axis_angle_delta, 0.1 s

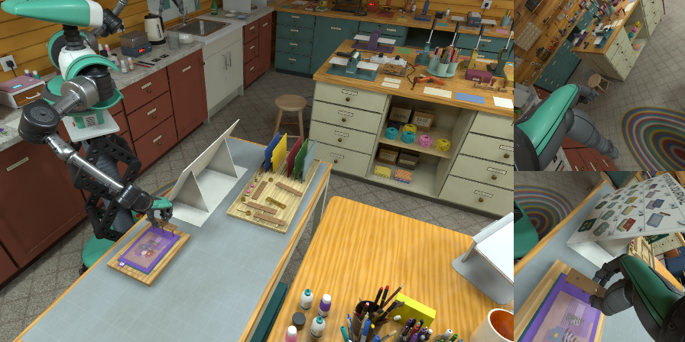R 43 -601 85, -1 -11 -99, 89 44 -6, 21, tips 15 27 124, 24 63 126, 6 64 125, -10 43 55, -22 42 50. L 508 224 585, 0 0 -100, -100 0 0, 96, tips 15 12 123, 21 -106 124, 4 -106 125, -13 -107 122, -28 -104 102. Base. Camera -153 -1488 977, 45 65 -61, 82 -57 1

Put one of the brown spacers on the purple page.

right position: 0.1 0.1 -0.1; rotation: -0.57 -0.82 -0.02 0.2; gripper: 0.6; thumb: 0.2 1.2 -0.3; index: -0.1 -0.7 -0.2; middle: 0.0 -0.5 -0.2; ring: 0.0 0.0 0.0; little: 0.1 -0.1 0.0
left position: 0.0 0.0 0.0; rotation: -0.96 -0.28 -0.07 0.1
base: 0.0 0.0 0.0
